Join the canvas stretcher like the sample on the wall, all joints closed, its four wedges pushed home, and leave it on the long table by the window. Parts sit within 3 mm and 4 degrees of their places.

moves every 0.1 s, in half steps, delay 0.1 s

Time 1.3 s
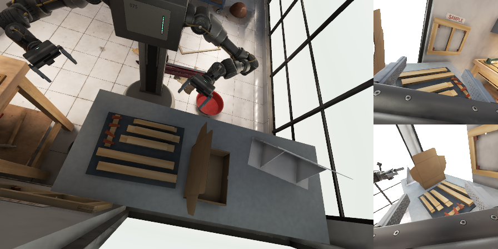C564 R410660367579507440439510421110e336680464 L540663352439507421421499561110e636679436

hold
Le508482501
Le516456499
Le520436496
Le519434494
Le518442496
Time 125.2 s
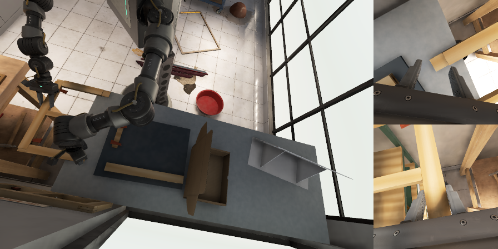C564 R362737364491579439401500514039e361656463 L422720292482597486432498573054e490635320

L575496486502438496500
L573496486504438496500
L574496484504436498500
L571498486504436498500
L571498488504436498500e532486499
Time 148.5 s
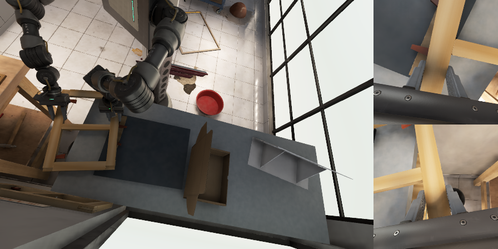C564 R388726341504579439400499493039e362649438 L453727347503597475400501493040e486626329

B500500506
B500500507
B500500507
B500500508
B500500508
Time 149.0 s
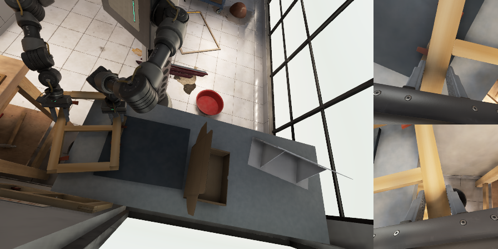C564 R391726339505579439400499490039e363649435 L456727346503597475400501491040e490626330

B500500508
B500500509
B500500509
B500500509
B500500509
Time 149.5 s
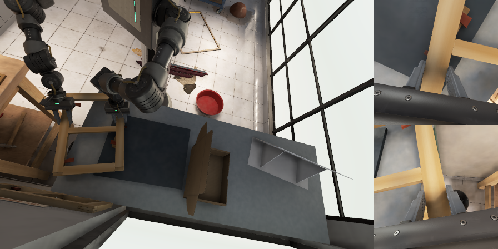C564 R396726336507579439401499487039e364649432 L460727346504597475401501487040e494626330

B500500509
B500500509
B500500509
B500500510
B500500509
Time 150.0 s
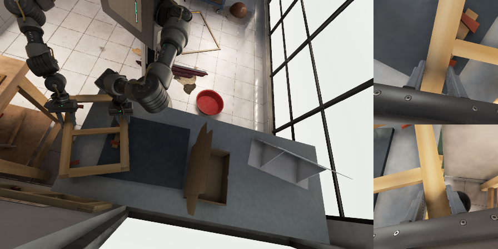C564 R401726333509579440401499484039e366649428 L464727345505597475401501484040e499626331

B500500509
B500500509
B500500509
B500500508
B500500508
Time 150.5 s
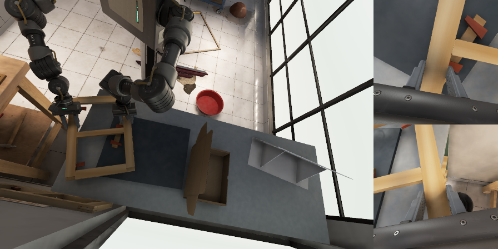C564 R405726331511579440402499481039e368649424 L469727345506597475402501481040e504626331

B500500508
B500500507
B500500506
B500500506
B500500506
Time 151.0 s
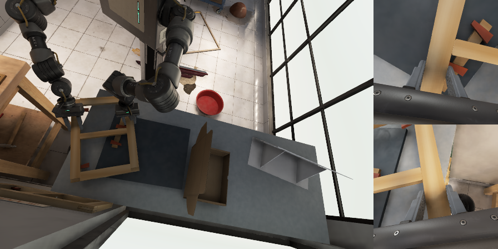C564 R409726329513579440402499478039e369649421 L472727344506597475402501478040e508626332

B500500506
B500500505
B500500505
B500500504
B501500503
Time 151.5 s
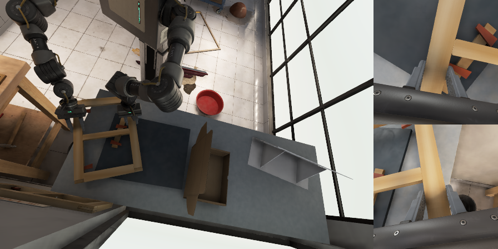C564 R412726328514579440403499476039e370649419 L475727344507597475403501476040e511626333

B501500502
B500500502
hold
hold
B500500500
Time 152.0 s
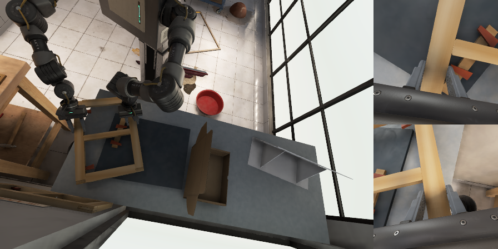C564 R413726327514579441403499475039e371649418 L476727344507597476403501476040e512626333

B500500501
hold
B500500502
B500500503
B500500503
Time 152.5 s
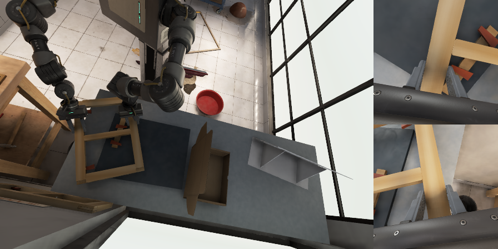C564 R414726327515579441403499475039e371649417 L476727344507597476403501475040e513626333

B500500504
B500500504
B500500505
B500500505
B500500506
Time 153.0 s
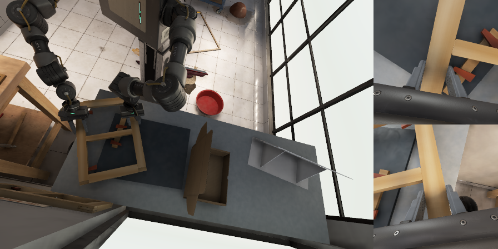C564 R416726326516579441404499474039e372649416 L478727344507597476404501474040e515626333

B500500507
B500500507
B500500508
B500500508
B500500508
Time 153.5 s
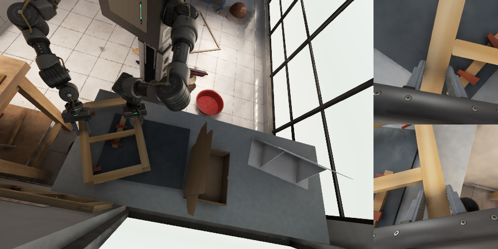C564 R420726324517579441404499471039e373649413 L481727344508597476404501472040e518626334

B500500508
B500500508
B500500509
B500500509
B500500509
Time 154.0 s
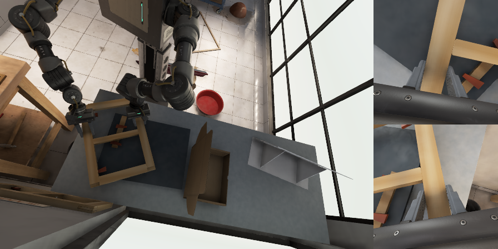C564 R425726322519579442405499468039e375649410 L486727344509597476405501468040e523626335

B500500509
B500500509
B500500509
B500500509
B500500509
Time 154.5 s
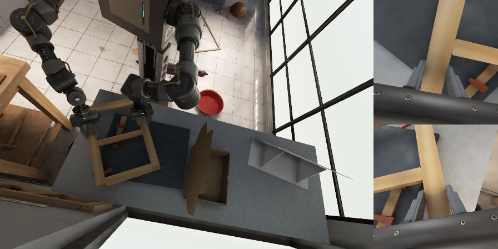C564 R429726321521579442406499465039e378649407 L490727344510597476406501465040e527626337

B500500509
B500500509
B500500509
B500500508
B500500508
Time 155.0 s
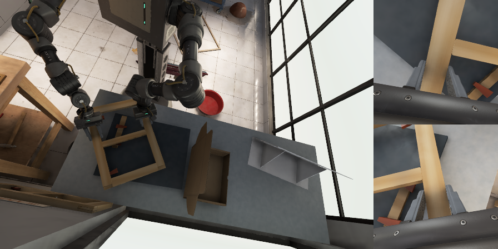C564 R435726319523579443408499462039e380649403 L495727345510597477408501462040e532626339

B500500507
B500500507
B500500507
B500500507
B500500506
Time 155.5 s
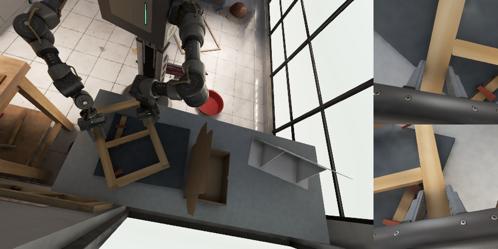C564 R439726318524579444409499459039e382649400 L498727345511597477409501460040e536626340

B500500505
B500500504
B500500504
B500500504
B500500503
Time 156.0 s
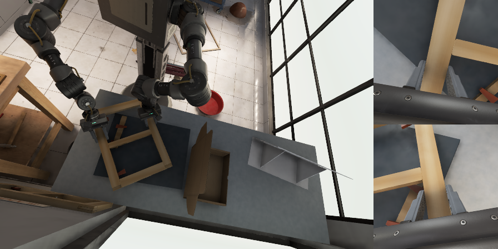C564 R442726317525579444409499458039e384649399 L501727346511597477409501458040e538626341

B500500502
B500500502
hold
hold
B500500505
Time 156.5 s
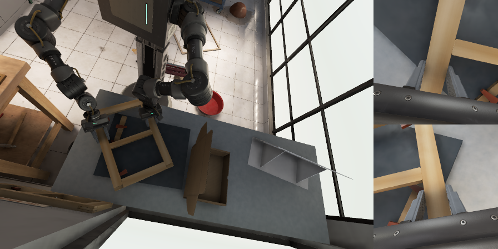C564 R443726317526579444410499457039e384649398 L502727346512597477410501457040e539626342

B500500511
B500500513
hold
hold
R504496504500500498500
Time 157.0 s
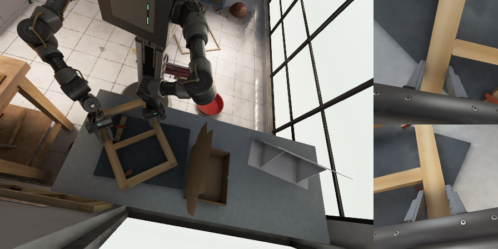C564 R448725316527579445411499455039e387649395 L506727346512597478411501455040e543626343

hold
hold
hold
R523498516500508498500 L515498493496506502500
R535498531500518498500 L531500489496514502500
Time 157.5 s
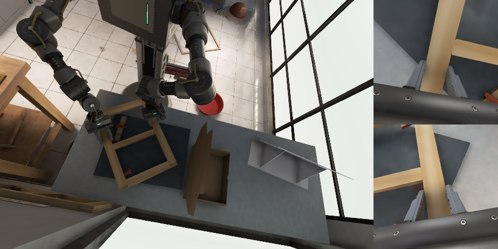C564 R448725316527579445411499455039e386649395 L505727347512597478411501455040e543626343

R549498542500524498500 L547500488496520502500
R554498545500524498500 L551498488496520502500
R558498545500524496500 L553498487498520502500
R556498545500524496500 L551498486498522502500
R556498545500524496500 L548496484498522502500
